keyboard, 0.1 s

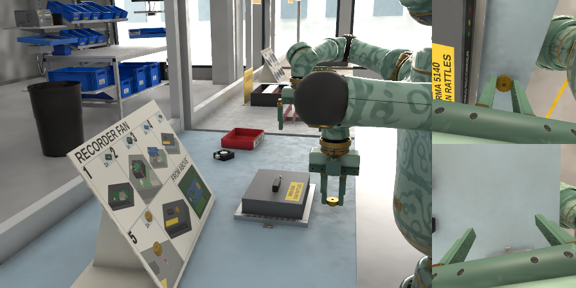R 250 345 1246, 1 100 -1, 95 -1 -30, 110. L 265 435 915, 1 100 1, 95 -1 -31, 27. Camera 1350, -1 30 95, 100 3 0

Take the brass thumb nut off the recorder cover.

L> f5 x8
